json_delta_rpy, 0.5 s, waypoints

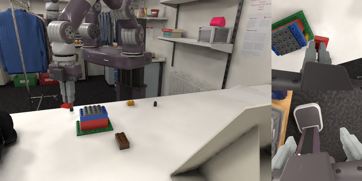R 306 -171 269, 0 0 -100, 0 -100 0, 94. L 526 295 114, 1 0 -100, 43 -90 0, 9. Base. Camera 827 844 364, -73 -59 -34, -64 77 3

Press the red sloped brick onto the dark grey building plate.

{"right": {"position": {"x": 0.0, "y": -0.1, "z": 0.0}, "rotation": {"roll": 0.0, "pitch": -0.1, "yaw": 0.0}}, "left": {"position": {"x": -38.9, "y": 33.6, "z": 9.0}, "rotation": {"roll": 0.0, "pitch": 0.4, "yaw": -32.7}, "grip": 0.00}, "base": {"forward": -0.1, "left": 0.0, "turn_left": 0.0}}
